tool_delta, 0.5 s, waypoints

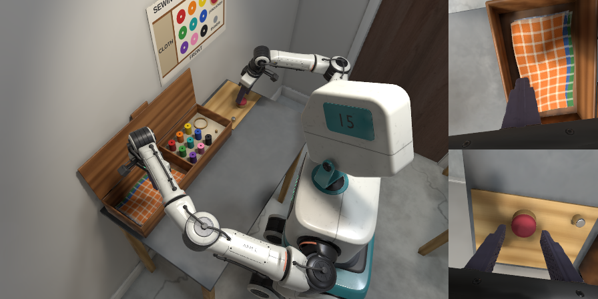R 96 1040 1035, -22 97 14, -55 0 -83, 60. L -219 976 542, 0 100 0, -83 0 55, 0. Base. Camera 1107, 1 81 58, 100 -1 0

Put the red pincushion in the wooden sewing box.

R508500534 B500500500
